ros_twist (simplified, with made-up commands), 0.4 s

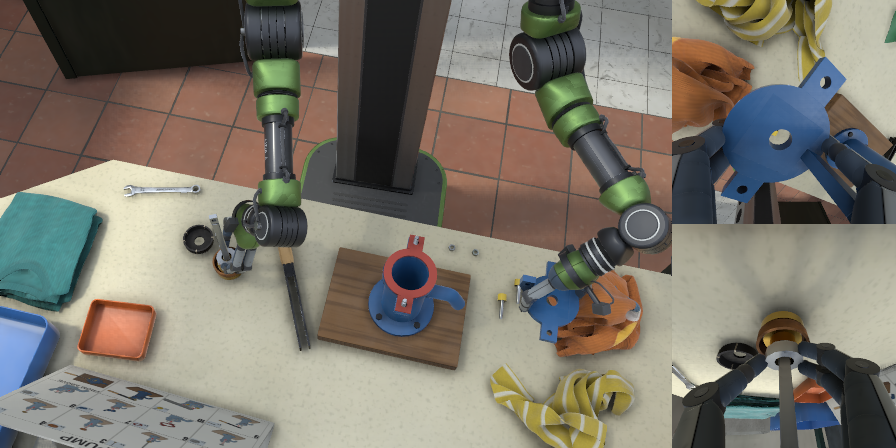R 526 -243 59, 22 -42 -88, 89 46 1, 32, tips 0 -26 144, 12 23 145, -12 22 145. L 552 370 160, 12 -17 -98, 48 -85 20, 66, tips 0 43 143, 12 -41 145, -12 -39 145. Camera 1038 64 1277, -45 -8 -89, -18 98 1

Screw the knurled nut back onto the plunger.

right_twist: {linear: {x: -0.004, y: -0.005, z: 0.002}, angular: {x: 0.02, y: -0.01, z: 1.64}}
right_gripper: {position: 0.040}
right_thumb: {thumb_x: 0.000, thumb_y: -0.019, thumb_z: 0.003}
right_index: {index_x: 0.000, index_y: 0.019, index_z: 0.000}
right_middle: {middle_x: 0.000, middle_y: 0.021, middle_z: 0.000}
left_twist: {linear: {x: 0.000, y: -0.001, z: 0.000}, angular: {x: 0.00, y: 0.00, z: 0.00}}
left_gripper: {position: 0.051}
left_thumb: {thumb_x: 0.000, thumb_y: 0.000, thumb_z: 0.000}
left_index: {index_x: 0.000, index_y: 0.000, index_z: 0.000}
left_middle: {middle_x: 0.000, middle_y: 0.000, middle_z: 0.000}
